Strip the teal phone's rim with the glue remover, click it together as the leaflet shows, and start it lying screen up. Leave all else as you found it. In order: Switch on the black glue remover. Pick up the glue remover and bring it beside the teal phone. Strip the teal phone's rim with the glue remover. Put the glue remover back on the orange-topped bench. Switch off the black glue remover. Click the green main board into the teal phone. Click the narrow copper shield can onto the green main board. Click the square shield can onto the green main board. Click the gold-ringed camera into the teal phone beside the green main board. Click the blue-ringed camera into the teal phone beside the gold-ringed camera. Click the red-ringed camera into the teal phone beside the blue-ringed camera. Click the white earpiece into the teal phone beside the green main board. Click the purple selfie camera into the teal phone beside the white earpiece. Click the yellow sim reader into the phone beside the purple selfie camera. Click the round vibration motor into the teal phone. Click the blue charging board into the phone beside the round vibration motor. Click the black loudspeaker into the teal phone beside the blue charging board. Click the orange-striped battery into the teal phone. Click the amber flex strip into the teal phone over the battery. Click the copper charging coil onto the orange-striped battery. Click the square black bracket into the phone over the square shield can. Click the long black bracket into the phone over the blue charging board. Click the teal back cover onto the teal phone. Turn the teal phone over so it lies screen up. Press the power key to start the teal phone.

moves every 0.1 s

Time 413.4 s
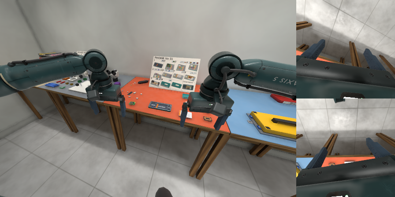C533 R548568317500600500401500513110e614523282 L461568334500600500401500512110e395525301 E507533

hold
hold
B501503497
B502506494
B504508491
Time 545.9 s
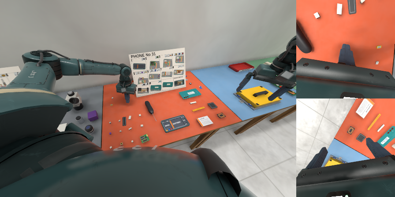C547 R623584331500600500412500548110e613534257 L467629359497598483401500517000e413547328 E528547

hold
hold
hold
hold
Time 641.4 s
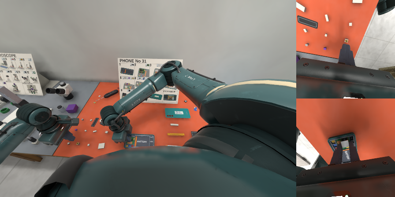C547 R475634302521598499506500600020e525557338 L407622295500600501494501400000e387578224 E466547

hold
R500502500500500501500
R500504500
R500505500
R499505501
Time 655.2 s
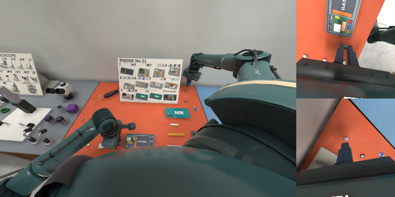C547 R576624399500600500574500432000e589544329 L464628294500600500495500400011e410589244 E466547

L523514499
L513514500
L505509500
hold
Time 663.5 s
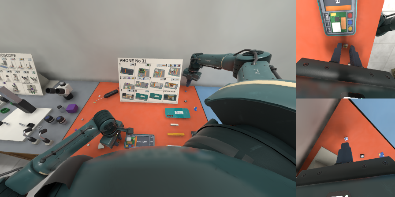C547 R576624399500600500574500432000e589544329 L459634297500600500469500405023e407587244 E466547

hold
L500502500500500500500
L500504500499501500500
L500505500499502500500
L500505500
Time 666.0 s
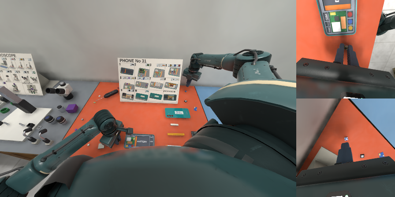C547 R576624399500600500574500432000e589544329 L459634298500600499467499406011e407586244 E466547

L484473520
L477475529
L473479534e496478516
L469484537
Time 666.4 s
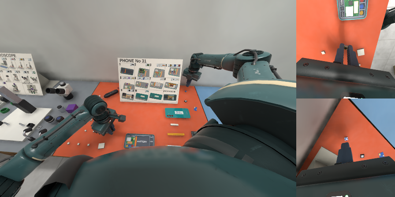C547 R576624399500600500574500432000e589544329 L450624308500600499467499406011e405579250 E466547

L468486539
L469488539
L469487538501500501500
L469488537
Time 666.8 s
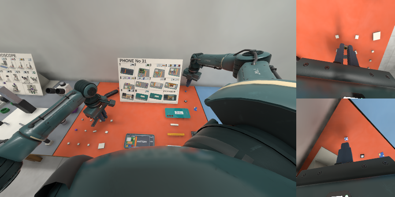C547 R576624399500600500574500432000e589544329 L437618324501600499467499406011e407571257 E466547

L470488536
L474490532
L478491527
L484494520
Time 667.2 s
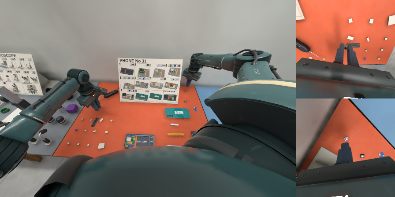C547 R576624399500600500574500432000e589544329 L426614338501600499467500405011e412563264 E466547

L488495514
L494498508
L498499503
hold
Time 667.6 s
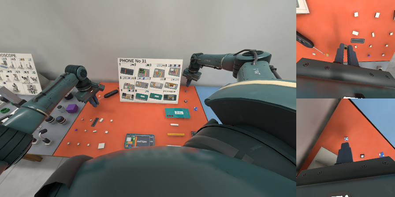C547 R576624399500600500574500432000e589544329 L423612342500600500467500406011e415560267 E466547

hold
hold
hold
L500500500500504500500
L500500500500509500500
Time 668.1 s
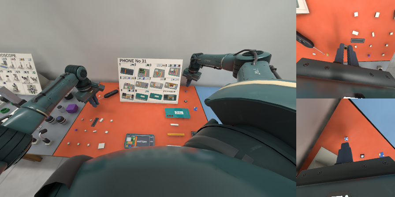C547 R576624399500600500574500432000e589544329 L423612341500600500465500406011e415560267 E466547

L499500500500513500500
L499500500500516500500
L500500500500517501500
L500500500500517501500
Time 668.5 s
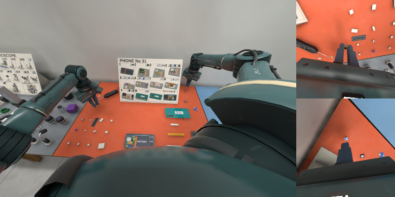C547 R576624399500600500574500432000e589544329 L423612341500600500446500416011e415560267 E466547

L500500500500517500500e498495502
L500501500500517500500
L500501500500514500500
L500500500500511500500
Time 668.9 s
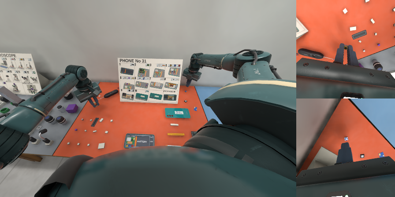C547 R576624399500600500574500432000e589544329 L423613341499600500428500430011e414559267 E466547

L500500500500506500500
hold
hold
hold
L501500500
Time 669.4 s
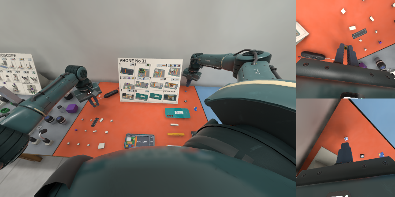C547 R576624399500600500574500432000e589544329 L423613341499600500425500434011e414559267 E466547

L503500500
L504499500500496500500
L504499500500490500500
L505500500500485500500
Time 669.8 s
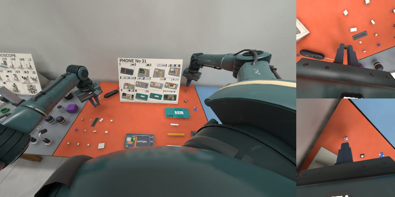C547 R576624399500600500574500432000e589544329 L424612341499600500431500428011e414559267 E466547

L506500500500482500500
L506500499500481500500
L507500499500481500500
L507500499500481500500
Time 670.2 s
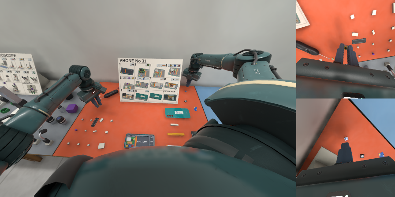C547 R576624399500600500574500432000e589544329 L427612341499600500453500412011e415560267 E466547

L508500500500481499500
L508500500500481499500
L509500500500481500500
L509500499500481500500
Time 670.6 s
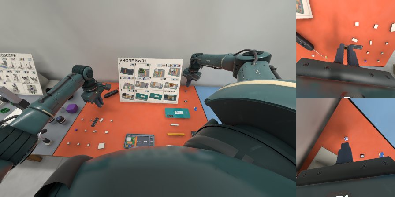C547 R576624399500600500574500432000e589544329 L431612341500600500479500402011e417561268 E466547

L508500499500481500500
L507500499500481500500e501500501
L507500500500481500500
L506499500500481500500
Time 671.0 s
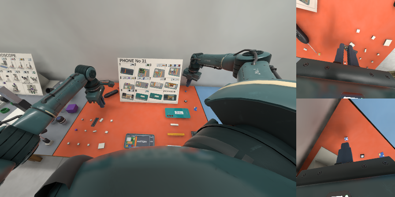C547 R576624399500600500574500432000e589544329 L433612341500600500507500400011e418562268 E466547

L507500500500481500500
L506500500500481500500
L506500500500481500500
L505500499500481500500
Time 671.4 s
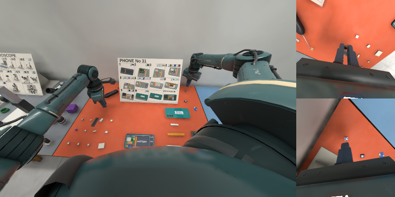C547 R576624399500600500574500432000e589544329 L436612341500600500534500406011e419563268 E466547

L504500499500481500500
L503500500500480500500
L503500500500481500500
L503500500500484500500
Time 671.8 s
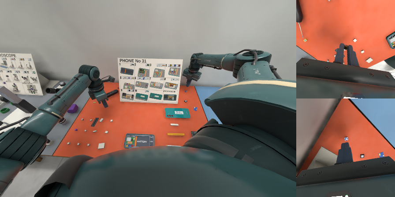C547 R576624399500600500574500432000e589544329 L437612341500600500559500419011e421565268 E466547

L503500500500488500500
L502500500500493500500
hold
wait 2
L501500500500501500500
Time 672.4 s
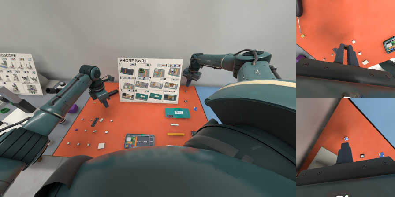C547 R576624399500600500574500432000e589544329 L438612341500600500565500424011e421565268 E466547

L501500500500505500500
L502500500500510500500
L501500500500514500500
L502500500500518500500e497495500
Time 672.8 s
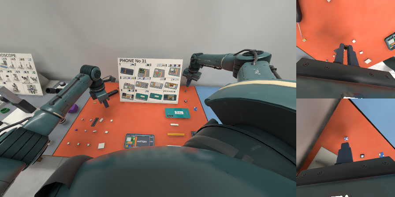C547 R576624399500600500574500432000e589544329 L439612341500600500556500417011e421565268 E466547

L502500500500520500500
L501499500500520500500
L501500499500519500500
L502500500500519500500
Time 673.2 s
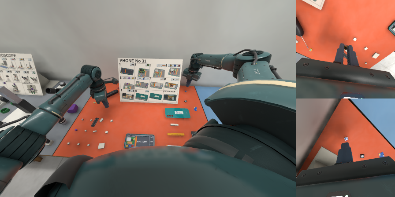C547 R576624399500600500574500432000e589544329 L439612340500600500530500405011e420564268 E466547

L502500500500520500500
L502500500500520500500
L502500499500520500500
L503500500500520500500
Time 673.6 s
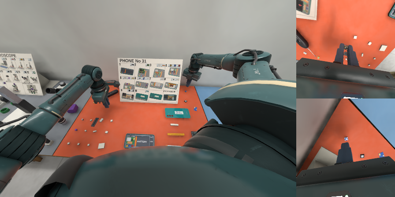C547 R576624399500600500574500432000e589544329 L440612340500600500501500400011e420563268 E466547

L503500500500519500500
L503500500500519500500
L502500500500520500500
L502500500500520500500
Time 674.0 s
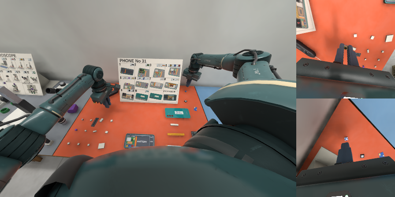C547 R576624399500600500574500432000e589544329 L441612340500600500473500404011e420563269 E466547

L503500500500519500500
L504500500500519500500
L503500500500519500500
L503500499500520500500e498496501
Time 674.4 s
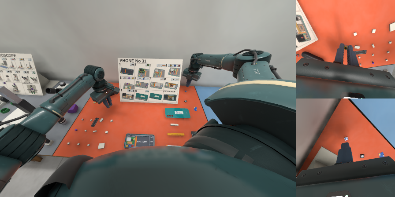C547 R576624399500600500574500432000e589544329 L442612340500600500447500415011e421562269 E466547

L503500499500520500500
L503500499500520500500
L503500500500520499500
L504500500500519499500
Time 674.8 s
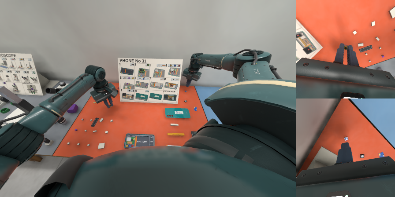C547 R576624399500600500574500432000e589544329 L444612340500600500425500434011e420561269 E466547

L504500500500519500500
L504500500500520500500
L504499500500520500500
L503500500500519500500
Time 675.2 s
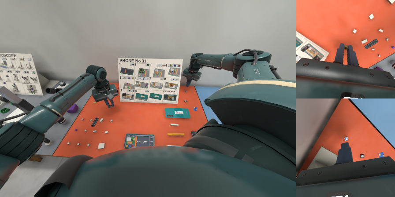C547 R576624399500600500574500432000e589544329 L445612340500600500409500458011e420561269 E466547

L503500499500519500500
L503500499500519500500
L502500500500512500500
hold
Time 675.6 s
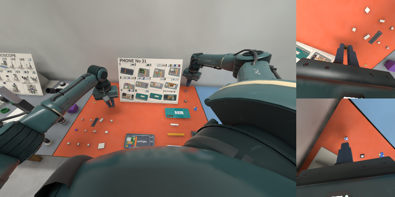C547 R576624399500600500574500432000e589544329 L446612340500600500402500481011e421560270 E466547

L500500500
hold
L500500500500501500500
L502500500500508501500
L504500500500516501500
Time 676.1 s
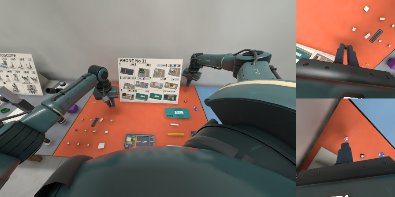C547 R576624399500600500574500432000e589544329 L447612340500600500401500489011e421560270 E466547

L504499500500519500500e500496501
L503500500500519500500e499495501
L502500500500520500500
L503500500500520500500
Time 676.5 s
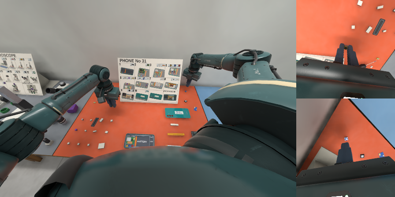C547 R576624399500600500574500432000e589544329 L448612340500600500401500517011e421559270 E466547

L503500500500520500500
L503500500500520500500
L502500500500519500500
L502500500500519500500
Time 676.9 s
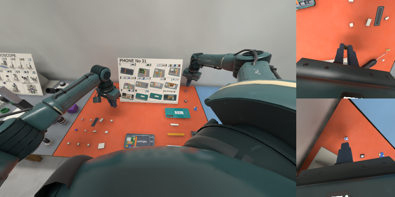C547 R576624399500600500574500432000e589544329 L449612340500600500410500544011e421558271 E466547

L503500499500520500500
L503500499500520500500
L502500500500519500500
L501500500500519500500
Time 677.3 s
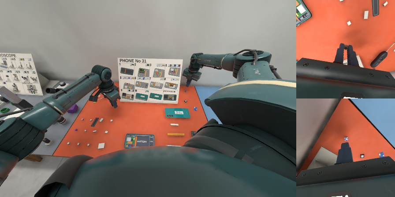C547 R576624399500600500574500432000e589544329 L450612340500600500426500568011e421558271 E466547

L502500500500520500500
L502500500500520500500
L502500500500520500500
L502500500500519500500
